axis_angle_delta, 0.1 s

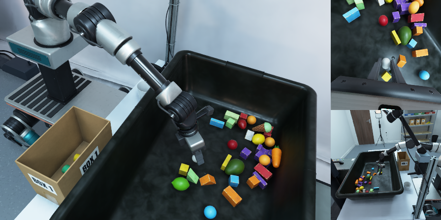R 755 -135 606, 29 15 -94, 70 -71 11, 32. Camera 825 -665 1376, -26 64 -72, 90 43 6

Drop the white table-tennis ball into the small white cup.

position: -1.0 0.6 6.5; rotation: -0.06 0.76 -0.65 1.3; gripper: 2.8
